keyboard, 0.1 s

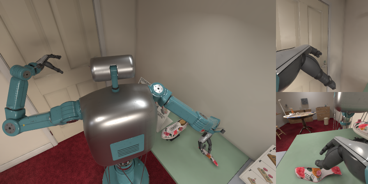R 502 982 499, 18 72 -67, -98 9 -16, 12, tips 15 27 124, 16 66 125, 6 44 74. L -482 475 806, 62 59 53, 33 41 -85, 96, tips 15 12 123, 21 -106 124, 4 -106 125. Base. Camera 1038, 1 65 76, 100 -2 0

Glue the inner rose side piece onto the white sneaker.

R> d3 r3 w2 k1 q4 x1
